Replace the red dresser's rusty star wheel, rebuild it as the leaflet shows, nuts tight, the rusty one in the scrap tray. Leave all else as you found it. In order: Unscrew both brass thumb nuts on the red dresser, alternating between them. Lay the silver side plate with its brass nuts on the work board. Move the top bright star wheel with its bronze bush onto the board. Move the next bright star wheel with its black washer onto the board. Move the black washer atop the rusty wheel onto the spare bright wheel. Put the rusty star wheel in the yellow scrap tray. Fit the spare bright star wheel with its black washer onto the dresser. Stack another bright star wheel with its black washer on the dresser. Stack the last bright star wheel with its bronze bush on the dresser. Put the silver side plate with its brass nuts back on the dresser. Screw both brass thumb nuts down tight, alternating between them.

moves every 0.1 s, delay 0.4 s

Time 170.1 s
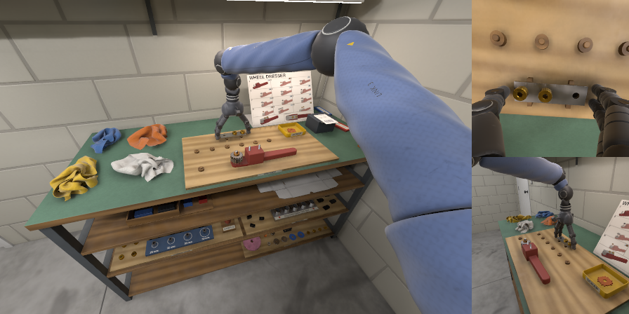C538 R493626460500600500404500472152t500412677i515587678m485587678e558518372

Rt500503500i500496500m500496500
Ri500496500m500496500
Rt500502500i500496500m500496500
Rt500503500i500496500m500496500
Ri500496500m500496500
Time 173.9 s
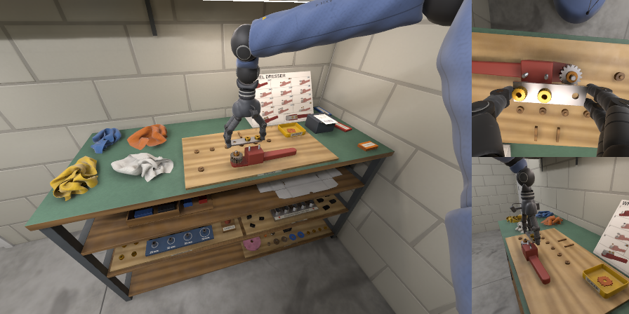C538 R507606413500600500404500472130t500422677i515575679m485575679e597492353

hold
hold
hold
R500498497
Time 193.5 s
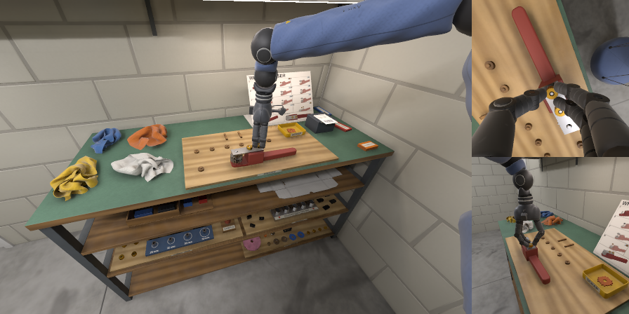C538 R522608411500600500461500408011t500482676i515515677m485517678e611497350

R500500498500550500500e503512505
R499500497500549500500
R499500497500548500500e503511504
R499500498500548500500e502508503
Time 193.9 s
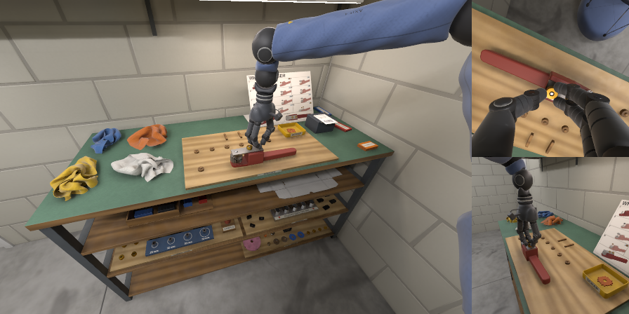C538 R523609410500600500414500449011t500482676i515515677m485516678e613500351

R499499498500546500500e498495498
R499500498500546500500e498495498
R498500498500547500500
R498500498500549501500e503510504
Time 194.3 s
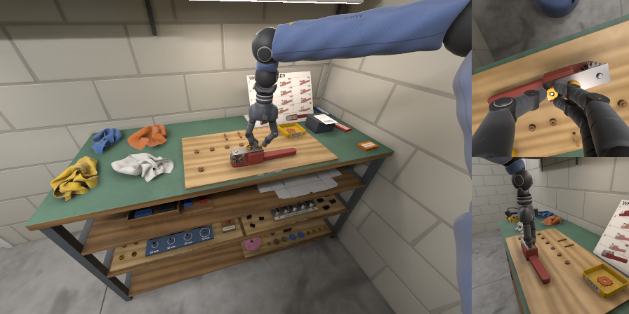C538 R523609410500600500402500519011t500482676i515516677m485517678e614505353

R498500498500550501500
R498499498500544500500t500503499i500499500m500497499e502508503
R499498499500527500500t500501500m500499500e499501501
R499495499500506500500t500499500i500501500m500501500e497489496
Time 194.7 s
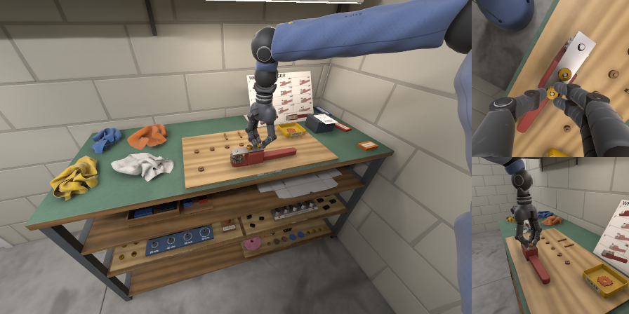C538 R523608409500600500436500577011t500483676i515516677m485517678e614504353

R500494499501483500500t500497500i500502500m500502500e496483493
R500493499501467500500t500496500i500504500m500504500e496485494
R500493499500459499500t500496500e497489496
R500495500500454499500i500503500e496491497
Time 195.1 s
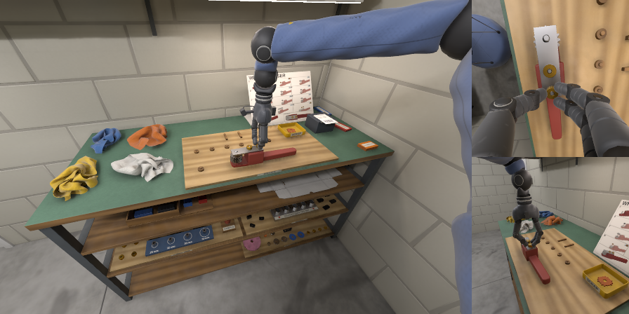C538 R522608409500600500491500600012t500482676i515516677m485517678e614505353

R500496500500451500500e497491496
R499497499500451500500t500499500i500502501e497492497
R498497499500451500500
R496498499500451499500e493492498
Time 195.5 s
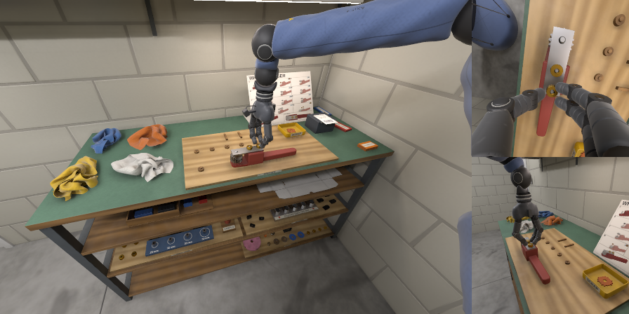C538 R523606409500600500453500588018t500479677i515519677m485520678e612499350

R495498499500450499500e491490498
R495499499500452499500e491490498
R494498499500454500500e493491498
R495499499500456500500e496498501
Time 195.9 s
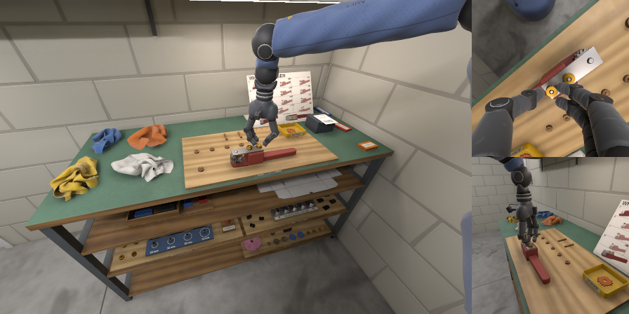C538 R523606409500600500406500535021t500477677i515521678m485521678e611494349

R493498499500453500500
R492499498500451500500
R491498497501449499500
R492498497501448499500e488488497
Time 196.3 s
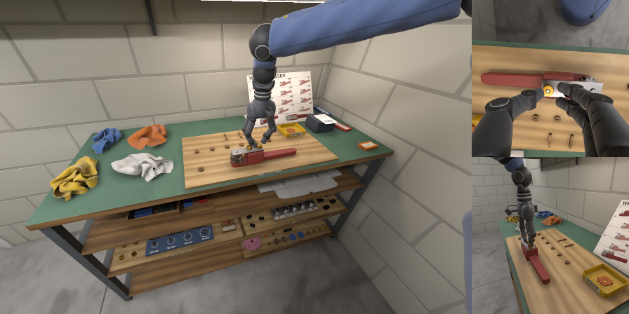C538 R521606409500600500406500465022t500477677i515522678m485521678e607489347

R491498497500448500500e487487496
R491499497500448500500e487488496
R492499498500448500500e488489496
R492498497500448500500e487488496
